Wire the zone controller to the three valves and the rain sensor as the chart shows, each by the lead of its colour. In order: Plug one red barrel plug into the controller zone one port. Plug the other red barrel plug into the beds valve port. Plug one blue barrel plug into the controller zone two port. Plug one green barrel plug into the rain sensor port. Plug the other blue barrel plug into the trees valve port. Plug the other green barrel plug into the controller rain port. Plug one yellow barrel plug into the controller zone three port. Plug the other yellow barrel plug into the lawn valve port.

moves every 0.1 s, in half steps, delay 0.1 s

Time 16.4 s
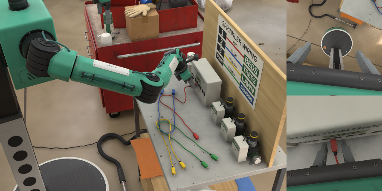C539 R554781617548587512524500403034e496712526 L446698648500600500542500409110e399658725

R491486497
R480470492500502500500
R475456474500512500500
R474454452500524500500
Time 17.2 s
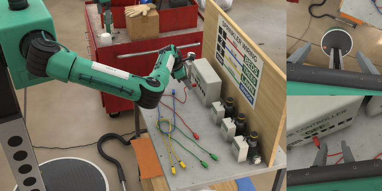C539 R549771600550587498495500400034e496709515 L446698648500600500542500409110e399658725

R501504392500552500500e491506455
R501506392500554500500e489506456
R498504392500554500500e489504459
R499502393497552499500e489502459
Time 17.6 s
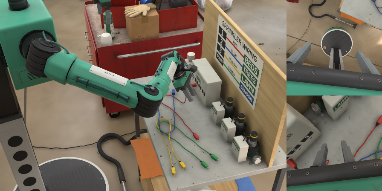C539 R549772578545587479458500409034e494710504 L447698648500600500542500409110e399658725

R499504393497552499500e487504460
R498508395500552500500e487506463
R498512402500550500500e485504464
R495518409500548500500e487506470
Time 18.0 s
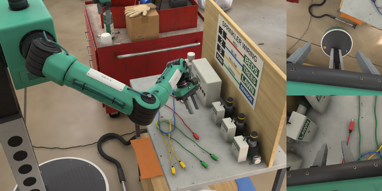C539 R549773556534587464427500431034e491710494 L447698648500600500542500409110e399658725

R494522424500540500500
R495524443500532500500
R496524459498522501500
R496520473498514501500
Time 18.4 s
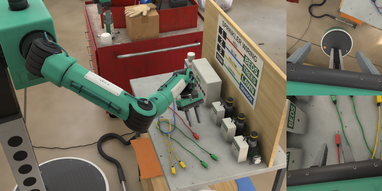C539 R548779541523587456411500454034e488711488 L447698647500600500542500409110e399658725

R495512486499508498500
R497502495
hold
hold
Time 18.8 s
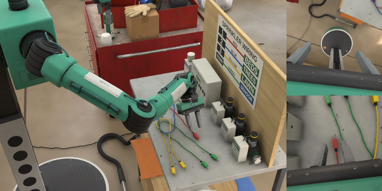C539 R548781538521586454409500458034e487713487 L447698648500600500542500409110e399658725

hold
hold
hold
R498496504
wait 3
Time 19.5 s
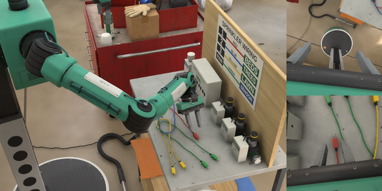C539 R548781539521586454409500458034e487713487 L447698648500600500542500409110e399658725

R499510496
R502526492
R503538491501502502500
R502540492
R500534493
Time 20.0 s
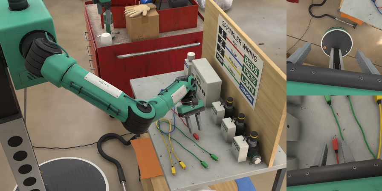C539 R548786537521587454409500459034e487715488 L447698648500600500542500409110e399658725

R499522498
R497510499
hold
hold
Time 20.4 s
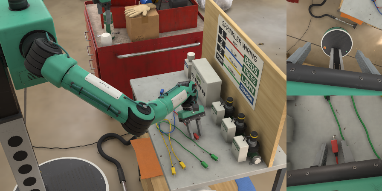C539 R549792536520587455409500459034e486717489 L447698648500600500542500409110e399658725

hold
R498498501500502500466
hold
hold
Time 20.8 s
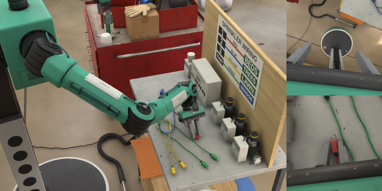C539 R549792537520587454408500460013e486717489 L447698648500600500542500409110e399658725

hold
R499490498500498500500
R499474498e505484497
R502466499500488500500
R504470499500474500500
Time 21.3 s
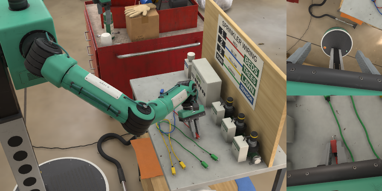C539 R549790536520587455409500459013e486716488 L447698648500600500542500409110e399658725

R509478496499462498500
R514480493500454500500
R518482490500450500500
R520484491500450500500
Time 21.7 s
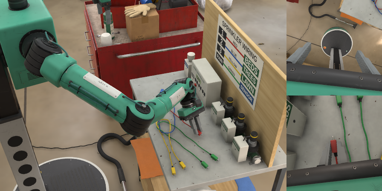C539 R551785536531587461422499437013e485712482 L447699648500600500542500409110e399658725

R522488492500450500500e492476467
R523490491502448499500e491474465
R523492491502448499500
R523494491502448499500
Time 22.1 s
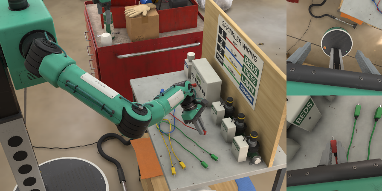C539 R556782534543587475450499413013e483706474 L447699648500600500542500409110e399658725

R523496494500448500500
R524496496500448500500
R523496499502450499500
R522496500502454499500
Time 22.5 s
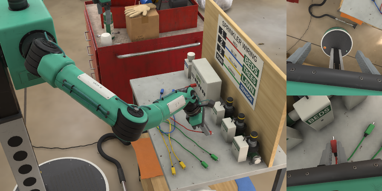C539 R562782532549587493486499401013e480703468 L447698647500600500542500409110e399658725

R518498502500458500500
R515498504500464500500
R513498505500474500500e505492504
R516498506500486500500e511496512
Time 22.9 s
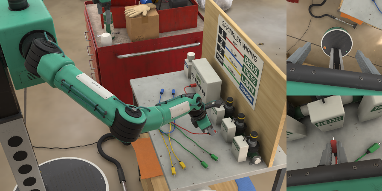C539 R566782533549587508517500401013e479701465 L447698647500600500542500409110e399658725

R513498505500494500500e509502513
Re507504510
hold
hold
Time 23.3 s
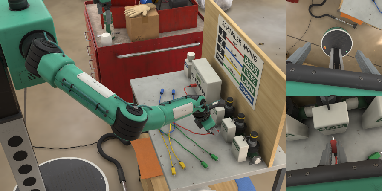C539 R569782533548587512524500403013e480700467 L447698648500600500542500409110e399658725

hold
R498496501
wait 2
R498496501
R502494499
R506492498
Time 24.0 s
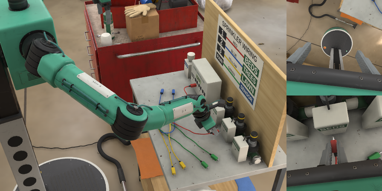C539 R569782533548587512524500403013e480700467 L447698647500600500542500409110e399658725

R506492498
R506494501
R506496501
R506496501
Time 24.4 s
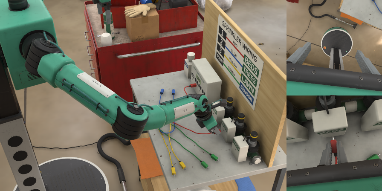C539 R571781533548587512524500403013e481700467 L447698647500600500542500409110e399658725

R508496502
R509496503
R508498504
R511496505
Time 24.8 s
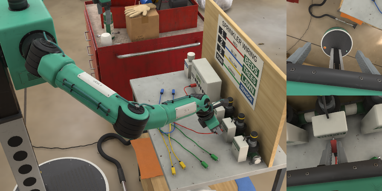C539 R573781533548587512524500403013e481700469 L447698647500600500542500409110e399658725

R513496505501500497500
R516496506
R516496506
R521496505
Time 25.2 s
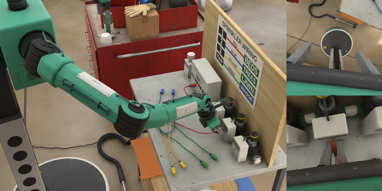C539 R574781533548587511523500403013e482701470 L446698647500600500542500409110e399658725

R519496506
R522496507
R500500500500500500500
R501498502501500497500
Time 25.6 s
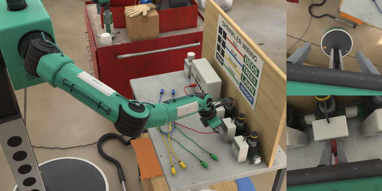C539 R575781534547588511523500403013e483701471 L446698647500600500542500409110e399658725

hold
hold
hold
hold
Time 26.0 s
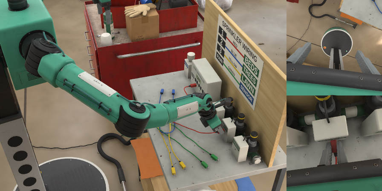C539 R575781534547587511523500403013e483701471 L447698647500600500542500409110e399658725

R498498504502498496500
R495498503
hold
R494496502
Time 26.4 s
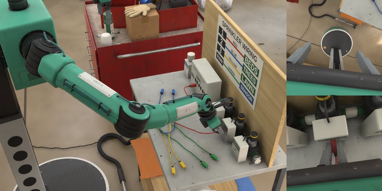C539 R575781534549586512524500403013e482701470 L447699647500600500542500409110e399658725

hold
R495496503500500500500
hold
hold
R494496502500498500521
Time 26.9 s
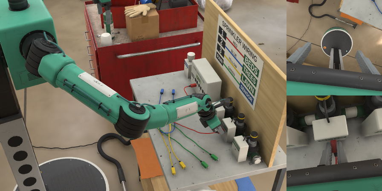C539 R575781534549586511523500403013e482701470 L447698647500600500542500409110e399658725

hold
hold
hold
R496496501
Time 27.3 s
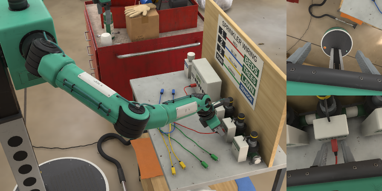C539 R574781534549587512524500403034e482701469 L447698648500600500542500409110e399658725

R490482500
R480466502
R464452518500488500500
R448450541500476500500
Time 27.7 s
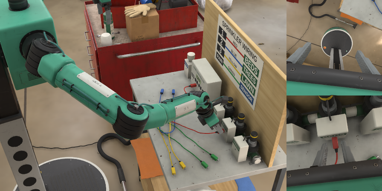C539 R572777534549586512525500403034e481700468 L447698647500600500542500409110e399658725

R441464573500464500500
R442482599500456500500e515496519
R443496615500454500500
R443500617500452500500
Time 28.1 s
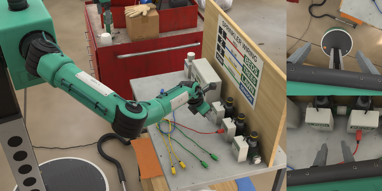C539 R560771550544586525550499413034e481697466 L446698647500600500542500409110e399658725

R441504616501452502500
R443502615501452502500
R442500613500452500500e531512559
R442500613500452500500e530510562
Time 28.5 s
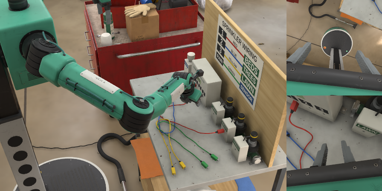C539 R549772575532587538577500436034e486700475 L447698647500600500542500409110e399658725

R442502613502454499500e531512569
R442504610500454500500e527518574
R445508604500456500500e523520576
R447516595500458500500
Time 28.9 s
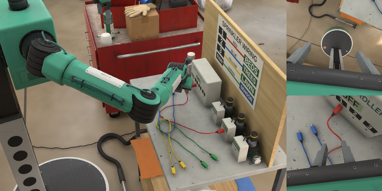C539 R538773599517587547594500465034e492702488 L447698648500600500542500409110e399658725

R456522577500464500500
R465526558500472500500
R476526539502482499500
R483520524502490499500
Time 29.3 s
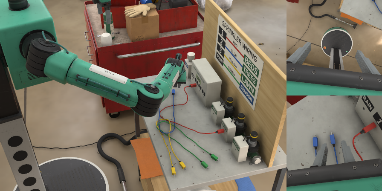C539 R529778614506587549599500489034e494707501 L447699648500600500542500409110e399658725

R490510510500496500500
R495502503
hold
R499498498
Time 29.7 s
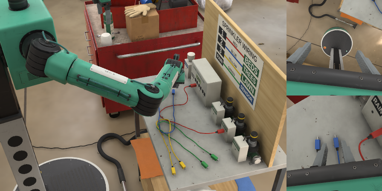C539 R528781616504587550600500492034e494709505 L447698648500600500542500409110e399658725

hold
hold
R498498497
R497498495
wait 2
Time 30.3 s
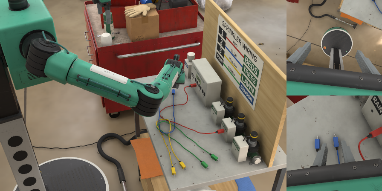C539 R528781616504587550600500492034e494709504 L447698648500600500542500409110e399658725

hold
R501512504
R501526509
R502538513
R504540512e498518528
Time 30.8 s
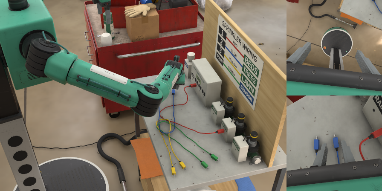C539 R528784617504587550600500492034e494711506 L447698648500600500542500409110e399658725

R500536507e499514523
R499524503
R498510501
hold
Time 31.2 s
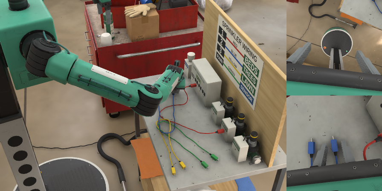C539 R529791618504587550600500492034e494714509 L447699648500600500542500409110e399658725

hold
R499498498
R499498498500502500466
hold
hold
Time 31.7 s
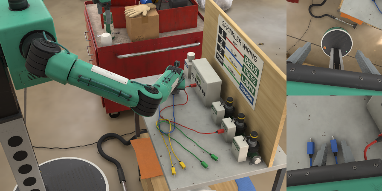C539 R529792619504587550600500491027e494714510 L447698648500600500542500409110e399658725

hold
R497496499
R493482497
R492468496500506500500
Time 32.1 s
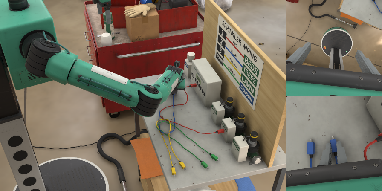C539 R529791618504587550600500491013e494714510 L447698648500600500542500409110e399658725

R494462495502520499500
R499466491500532500500
R506468484500542500500
R515468480500550500500
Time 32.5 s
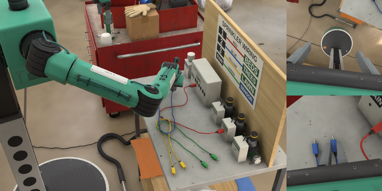C539 R529784617513587548597500474013e494711506 L446698648500600500542500409110e399658725

R523474474500554500500
R527482469500554500500
R533490467500554500500e498504497
R534494469500552500500e498506504
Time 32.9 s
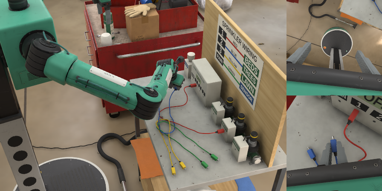C539 R534780611530587540580500440013e493711502 L447698648500600500542500409110e399658725

R538496471500552500500e498510511
R539500475500552500500e499514520
R539502483500552500500e502514530
R536504489499548498500
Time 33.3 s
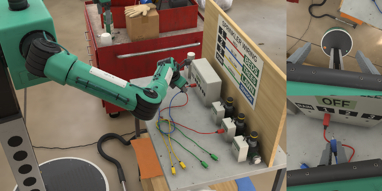C539 R543780606542587526552501414013e493713503 L447699648500600500542500409110e399658725

R530504494499540498500
R523504499500532500500
R520506501500520500500
R518504502500510500500
